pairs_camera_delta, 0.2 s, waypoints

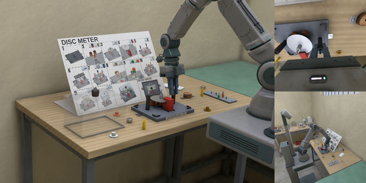R 162 2 1825, 8 98 15, 77 -16 62, 16. Base. Camera 631, 5 -95 -31

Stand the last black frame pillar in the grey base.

position x=+0 y=+1 z=+0 rotation rx=+0.1 ry=+0.0 rz=+0.0 grip=+15 | base forward=+0 left=+0 turn_left=+0.0
